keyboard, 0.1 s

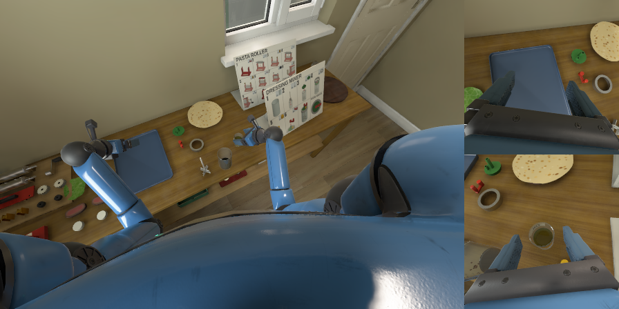R 47 696 471, -54 71 45, 64 1 77, 76. L -466 586 363, -6 77 64, 100 0 10, 94. Base. Camera 782, 0 89 46, 100 0 0

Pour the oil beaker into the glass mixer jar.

R> a6 f16 w4
